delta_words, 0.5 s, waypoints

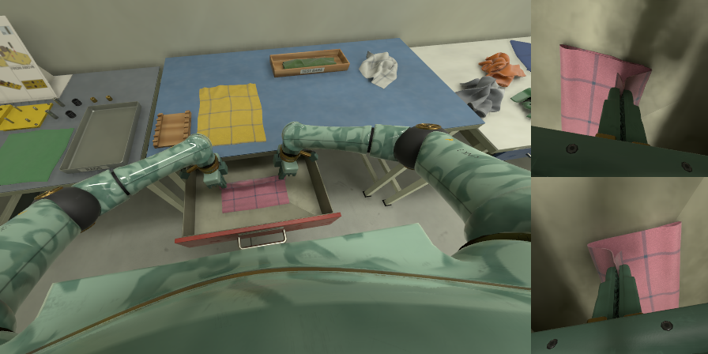R 62 612 335, -13 99 -10, 16 -8 -98, 2. L -162 613 298, 15 99 -6, -15 9 99, 2. Base. Camera 1399, 0 88 47, 100 0 0

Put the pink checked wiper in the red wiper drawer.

R right 5 down 17 near 38 tipnear 11 tipright 2 close 2 L right 6 down 16 near 38 tipnear 11 tipright 2 close 2 B500501500
